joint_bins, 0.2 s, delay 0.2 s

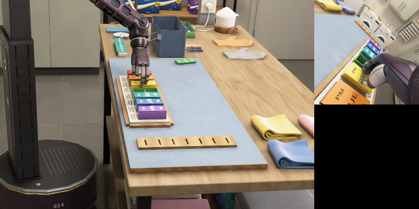R joints 77 99 -113 85 53 -61 112, 230 -658 79, 0 0 -100, -26 -97 0, 15, tips 13 26 104, 20 53 105, 5 54 105, -8 34 55, -18 33 50. Torso joints 741. Base. Camera -461 -2287 773, 38 83 -41, 92 -40 5

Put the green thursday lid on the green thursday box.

129 117 133 125 130 120 127 86 128 129 127 128 129 128 128 130 128 128 128 128 128 128 128 128 128 128 128
